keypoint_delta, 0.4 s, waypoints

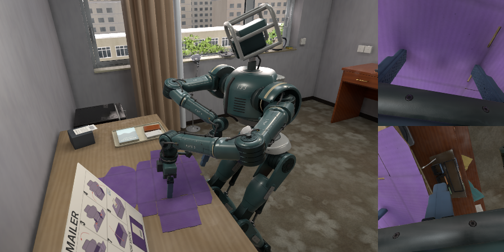R 42 636 909, -39 92 -10, 89 40 21, 0. L -112 622 746, -11 99 -3, 23 0 -97, 110. Base. Camera 1437, -2 43 90, 100 4 0

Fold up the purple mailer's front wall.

R481507494501501499501501499 L500515500501500496499500504 B500500500
